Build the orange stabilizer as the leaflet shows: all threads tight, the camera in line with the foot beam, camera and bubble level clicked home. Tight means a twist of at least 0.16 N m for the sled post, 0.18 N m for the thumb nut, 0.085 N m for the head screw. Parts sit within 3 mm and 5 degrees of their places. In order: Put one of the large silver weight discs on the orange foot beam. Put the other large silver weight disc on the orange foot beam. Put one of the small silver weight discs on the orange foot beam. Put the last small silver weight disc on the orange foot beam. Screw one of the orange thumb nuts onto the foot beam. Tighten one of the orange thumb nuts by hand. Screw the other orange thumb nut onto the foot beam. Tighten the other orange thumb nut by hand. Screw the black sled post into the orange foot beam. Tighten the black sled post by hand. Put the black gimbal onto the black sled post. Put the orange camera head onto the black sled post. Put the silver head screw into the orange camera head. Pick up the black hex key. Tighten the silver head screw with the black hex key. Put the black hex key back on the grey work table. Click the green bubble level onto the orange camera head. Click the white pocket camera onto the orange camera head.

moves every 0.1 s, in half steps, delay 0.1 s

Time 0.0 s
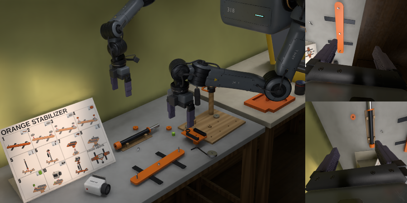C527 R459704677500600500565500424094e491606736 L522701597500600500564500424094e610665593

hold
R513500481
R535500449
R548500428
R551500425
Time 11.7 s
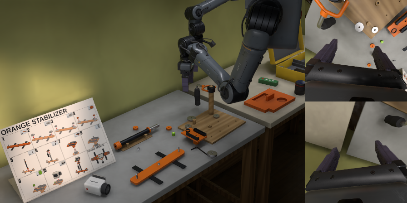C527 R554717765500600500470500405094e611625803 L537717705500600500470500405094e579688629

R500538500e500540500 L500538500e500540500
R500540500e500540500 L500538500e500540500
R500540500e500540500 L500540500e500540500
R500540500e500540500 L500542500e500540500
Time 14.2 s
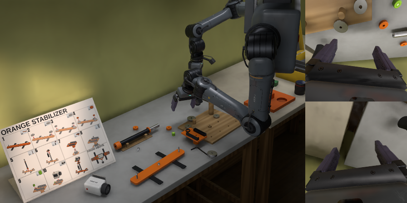C527 R554739765500600500470500405094e611648804 L532739699476589540404485476094e600717611

L545506543507546535500
L522506518503522518500
L505502507503506504500
hold
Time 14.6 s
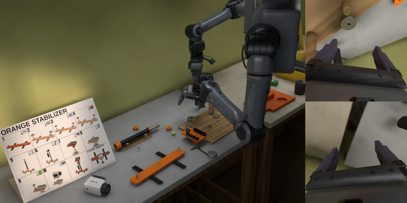C527 R554739765500600500470500405094e611648803 L538740705471582548405469496094e591717599

hold
Le487498494
Le467496488
Le457494488
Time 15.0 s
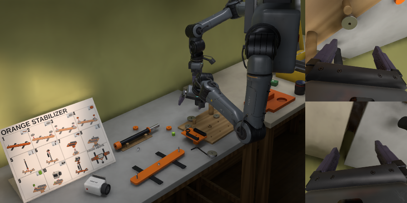C527 R554739765500600500470500405094e611648803 L538740705471582549405469495094e588716598

Le453492488
Le451490491
Le448488491
Le444486492
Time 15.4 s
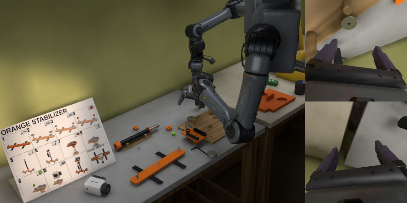C527 R554739765500600500470500405094e611648803 L538740705471582548405469495094e576714596

Le440482493
Le436476494
Le432470494
Le430466497
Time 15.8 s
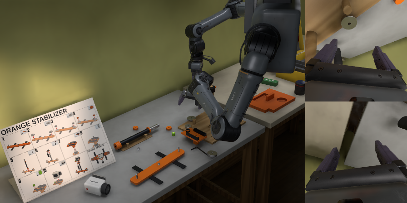C527 R554739765500600500470500405094e611648803 L538740705471582549405469495094e561708594

Le429460499
Le427454501
Le427450503
Le430446507
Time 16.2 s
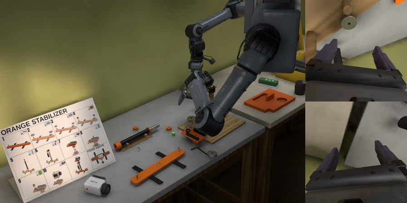C527 R554739765500600500470500405094e611648803 L538740705471582549405469495094e545698594

L502500500e433440511
Le436436516
Le439432520
Le443430523
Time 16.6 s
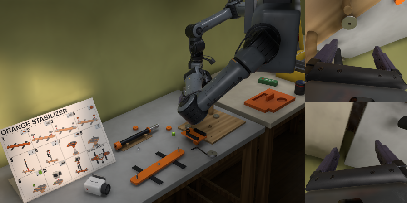C527 R554739765500600500470500405094e611648804 L538740705471582549405469495094e530684597

L500500502e448426528
Le453424533
Le458422538
Le463420541
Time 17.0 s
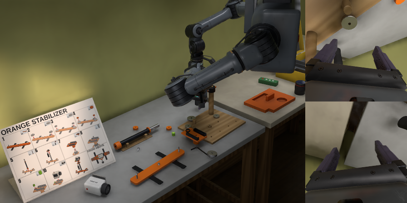C527 R554739765500600500470500405094e611648803 L538740705471582549405469495094e520667605

Le470418546
Le479422549
L500500498e489452530
hold
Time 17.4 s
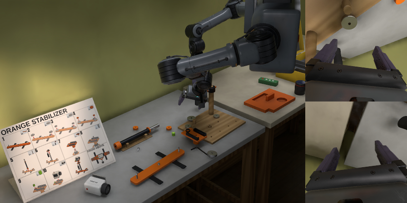C527 R554739765500600500470500405094e611648803 L538740705471582549405469495094e515651614

hold
hold
hold
L503502495486502492464
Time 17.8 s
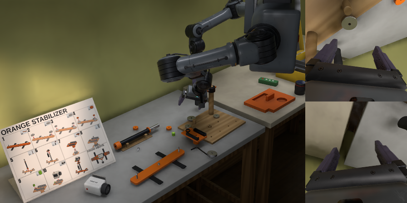C527 R554739765500600500470500405094e611648804 L538740705471583548405469495094e515651614

L504506487470502483500
L502508487466502482500
L504510489466502482500e506482554
L506512489466502480500
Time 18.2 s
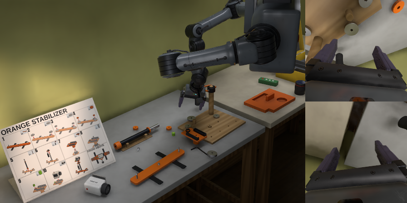C527 R554739765500600500470500405094e611648803 L539742702483595528402482503086e516649623

L506512491466504480500
L504512491466504480500
L505510493468502482500
L503506495480502490500
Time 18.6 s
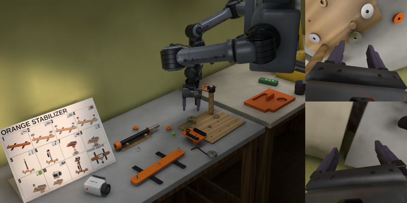C527 R554739765500600500470500405094e611648803 L540745700499600501400499508058e519648634

hold
L500500498
hold
L500504502
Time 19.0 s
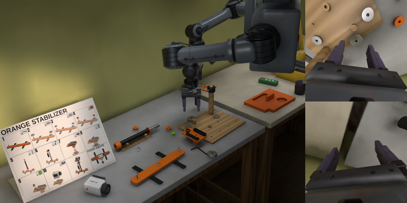C527 R554739765500600500470500405094e611648803 L540745700500600500400500509058e519648636

L498530502
L498554502
L500554502
L500540500
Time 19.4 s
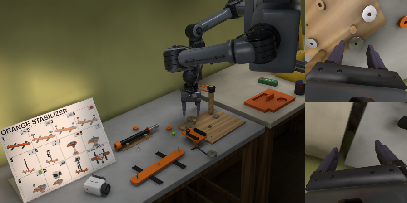C527 R554739765500600500470500405094e611648803 L540754700500600500400500509058e521653637

L500528500
L500518500
L500510500
hold
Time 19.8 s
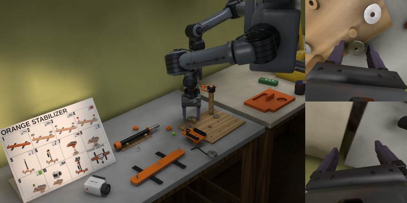C527 R554739765500600500470500405094e611648803 L540759700500600500400500509058e522656638

hold
L500500500500500500460
L500500500500500500460
L500500500500500500460
hold
L500500500500500500460
L500500500500500500490
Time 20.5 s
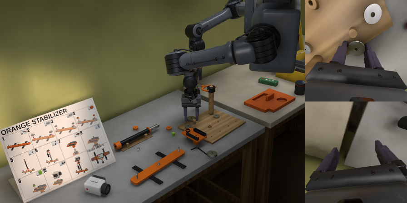C527 R554739765500600500470500405094e611648803 L540759700500600500400500509043e522656638

L500500500500500500490
L500500500500500500490
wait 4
L500472500e491476496
L499446494
L487444464500498500500
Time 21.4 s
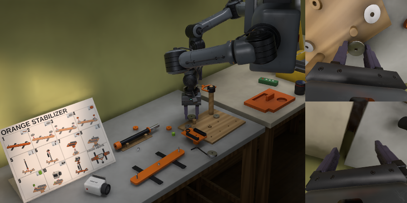C527 R554739765500600500470500405094e611648804 L540753700499600500400499509043e521652637

L481456430
L474468405500498498500
L472476395e477476398
L472480393500498500500e484474395
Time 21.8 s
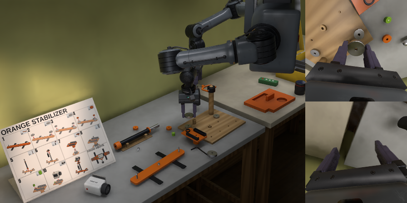C527 R554739765500600500470500405094e611648804 L534745681500600500400500507043e514646617

L472480393498496500500e490470394
L472480393
L472480393500498500500
L472480391500498500500
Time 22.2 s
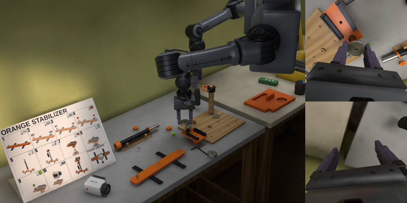C527 R554739765500600500470500405094e611648804 L528740657500600500400500505043e514640592

L470480392500498500500
L470480394500496498500e537470393
L473484399
L481508428
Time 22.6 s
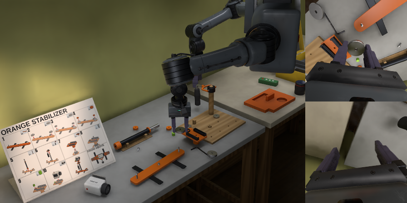C527 R554739765500600500470500405094e611648803 L521736633500600501400500503043e522635567

L490530459
L497524482
hold
hold
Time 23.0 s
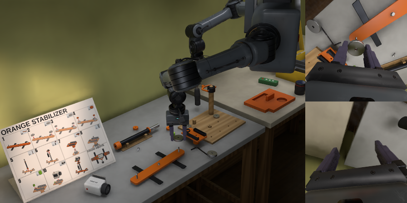C527 R554739765500600500470500405094e611648803 L520741627500600500400500503043e524637563

hold
L501518504
L501536504
L502542502
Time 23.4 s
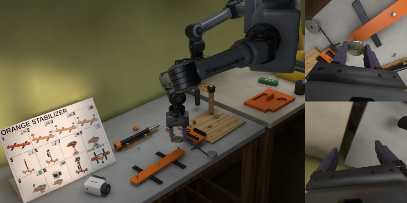C527 R554739765500600500470500405094e611648803 L520745628501600500400501503043e524639564

L500538500
L500526500
L500512500
L500506500
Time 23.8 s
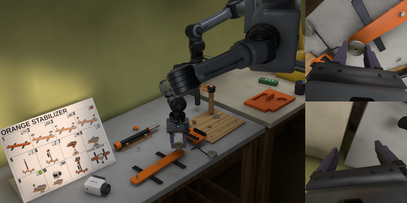C527 R554739765500600500470500405094e611648803 L520751628500600500400500503043e523642565

L500506500
hold
hold
hold
L500518500
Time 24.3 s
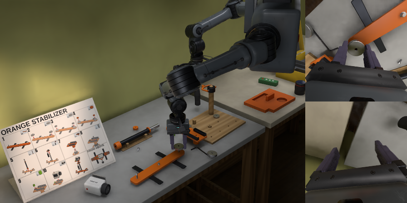C527 R554739765500600500470500405094e611648803 L520752628500600500400500503043e523643565

L500536500
L500528500
L500512500500498502500
hold
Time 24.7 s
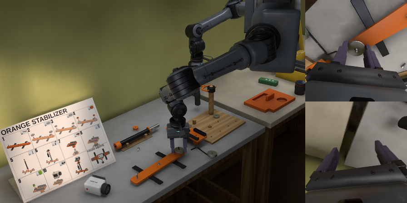C527 R554739765500600500470500405094e611648803 L520757628500600500400500503043e523646567

hold
L500500500
hold
L500500500500500500510
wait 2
